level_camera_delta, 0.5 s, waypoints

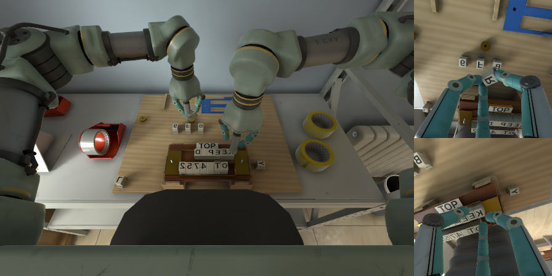R 82 393 261, -2 100 -7, 63 -5 -78, 27, tips 0 -37 147, 11 7 147, -11 7 146. L -65 417 404, 0 100 0, 80 0 59, 19, tips 0 33 146, 8 -5 147, -9 -5 147. Base. Head 0 54. Camera 1424, 0 81 58, 100 0 0

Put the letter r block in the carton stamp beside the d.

R535504497497601491499t500500500i500500500m500500500 L505487459500598500485t500491498i496506497m503505498 B500500500
